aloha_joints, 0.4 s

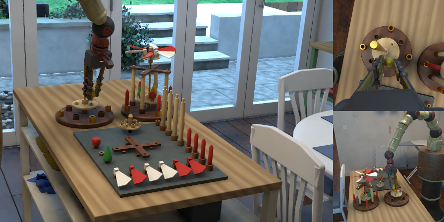R joints -13 39 34 73 27 34 -104, 647 216 917, -2 26 -97, 100 7 0, 28. Torso joints 377. Base. Camera -308 -1543 1561, 56 75 -33, 81 -58 5
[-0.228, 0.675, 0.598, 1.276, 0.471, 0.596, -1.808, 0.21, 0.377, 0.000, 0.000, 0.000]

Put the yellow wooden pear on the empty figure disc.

[-0.228, 0.696, 0.606, 1.263, 0.482, 0.582, -1.821, 0.18, 0.377, 0.000, 0.000, 0.000]
